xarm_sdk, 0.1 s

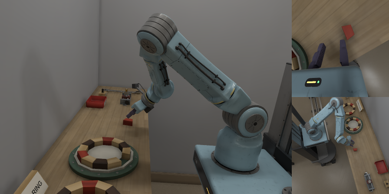R 442 -271 930, 59 -28 -75, -43 -90 0, 40. Camera 426 729 1315, -3 -96 -29, -100 1 8
arm.set_servo_cartesian([442.2, -270.6, 929.5, 179.7, -41.1, -25.2])
arm.set_gripper_position(473)

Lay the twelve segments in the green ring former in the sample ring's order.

arm.set_servo_cartesian([442.4, -300.5, 928.0, 179.8, -45.1, -17.8])
